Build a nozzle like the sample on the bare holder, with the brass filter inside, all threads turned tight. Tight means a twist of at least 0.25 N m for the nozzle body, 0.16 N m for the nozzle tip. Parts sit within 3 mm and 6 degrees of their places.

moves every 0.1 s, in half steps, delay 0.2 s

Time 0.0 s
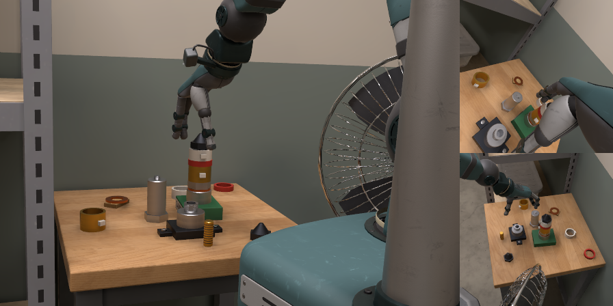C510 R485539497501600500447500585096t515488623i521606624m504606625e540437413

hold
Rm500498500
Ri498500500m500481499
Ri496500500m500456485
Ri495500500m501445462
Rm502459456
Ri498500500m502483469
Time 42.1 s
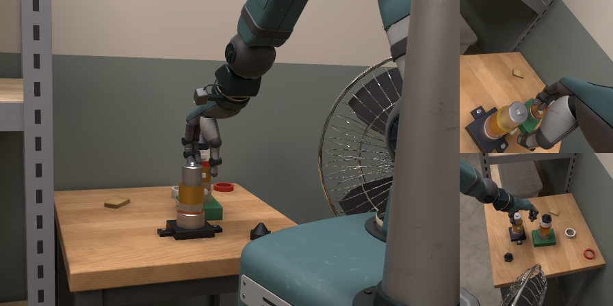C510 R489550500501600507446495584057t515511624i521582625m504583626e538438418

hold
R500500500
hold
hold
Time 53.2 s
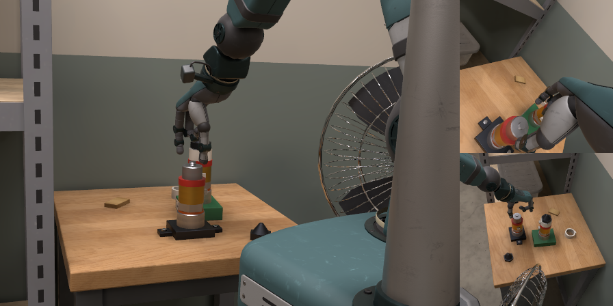C510 R484546498500600500448500585052t515502625i516593626m506544588e538438416

Rm500534510
Rt500497499m500520500
hold
R501498502t500505501i500495501m500496499
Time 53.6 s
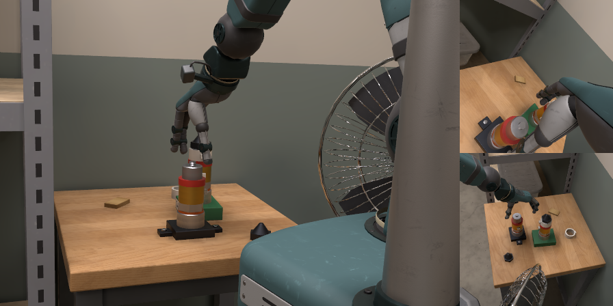C510 R484546498500600500448500585096t515488623i521605624m504600627e538438416

R498484514500502500500t500510501i500488501m500489499
R495470534t500509501i500487501m500489500
R492464563500504500500t500507500i500496500m500495500
R488462585500506500500t500506500i500497500m500496500
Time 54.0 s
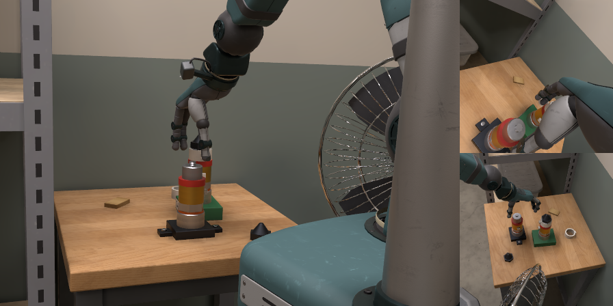C510 R483543501500600500449500586083t515497624i521594626m504595625e538438417

R486462600500508500500t500505501m500498500
R486464604500508500500t500502500
R486472604500508500500
R486482604503506501500
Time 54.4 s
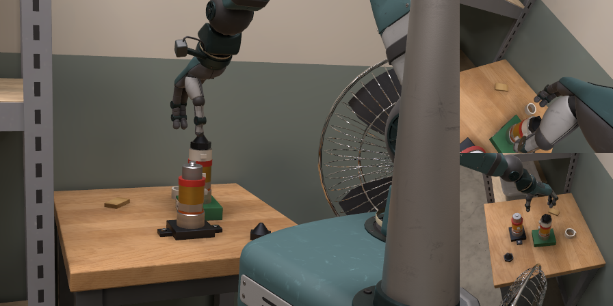C510 R481536518500600500453500588075t515502625i521591626m504592625e535441424

R488506603503506501500
R489534596
R490566580500504500500
R493586560
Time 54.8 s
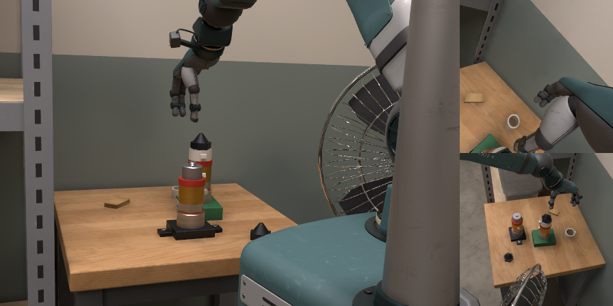C510 R477536542500600499457501590075t516502624i521591626m504592625e529454442

R495600539503502501500
R498606526
R498604514
R499596507
